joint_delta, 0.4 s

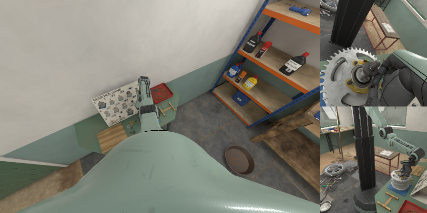R joints -8 42 40 16 -109 -148, 608 106 143, 9 -4 -100, -92 39 -9, 1, tips 22 41 129, 25 70 131, 8 52 89, -13 48 80. Torso joints 827. Base. Head -3 58. Camera 99 -3 992, 53 -3 -85, -5 -100 0

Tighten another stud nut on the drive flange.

R519480536548517610499t501506497i501493497m500500497r500500497 B500500500
